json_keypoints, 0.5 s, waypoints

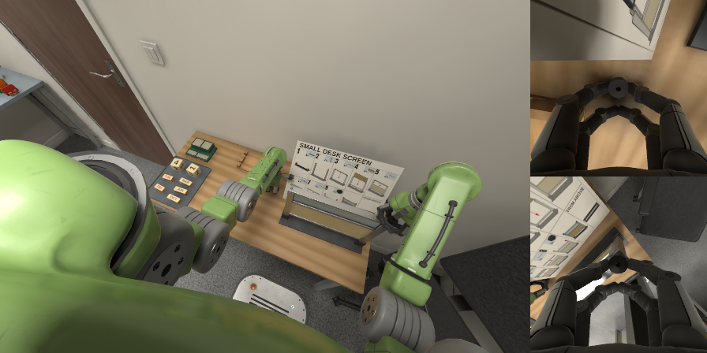R 448 -244 1039, 0 0 -100, -64 -77 0, 20, tips 18 -18 146, 18 18 146, -18 4 142, -18 -7 142. L 560 187 766, 0 0 -100, -98 -21 0, 19, tips 19 17 146, 18 -18 146, -18 -6 142, -18 5 142. Base. Camera 98 27 1652, 49 21 -85, 40 -92 0
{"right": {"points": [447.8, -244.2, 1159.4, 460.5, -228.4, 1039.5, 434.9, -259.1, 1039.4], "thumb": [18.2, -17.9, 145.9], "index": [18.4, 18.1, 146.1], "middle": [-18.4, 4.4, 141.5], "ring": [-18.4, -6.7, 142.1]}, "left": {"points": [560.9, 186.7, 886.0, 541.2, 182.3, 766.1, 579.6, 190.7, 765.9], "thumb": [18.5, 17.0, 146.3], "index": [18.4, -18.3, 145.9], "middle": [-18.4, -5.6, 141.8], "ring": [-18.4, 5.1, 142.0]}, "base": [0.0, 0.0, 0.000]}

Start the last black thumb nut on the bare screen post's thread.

{"right": {"points": [447.7, -244.0, 1160.1, 455.6, -234.3, 1040.1, 439.7, -253.3, 1040.1], "thumb": [19.0, -0.8, 138.8], "index": [19.4, -6.9, 135.1], "middle": [-18.4, -5.6, 136.5], "ring": [-18.4, 4.4, 136.9]}, "left": {"points": [560.9, 187.0, 958.4, 549.2, 183.1, 838.5, 572.1, 190.7, 838.4], "thumb": [18.5, 3.1, 140.4], "index": [18.4, 1.9, 138.2], "middle": [-18.4, 0.6, 139.0], "ring": [-18.4, -1.1, 139.3]}, "base": [0.0, -0.1, 0.000]}
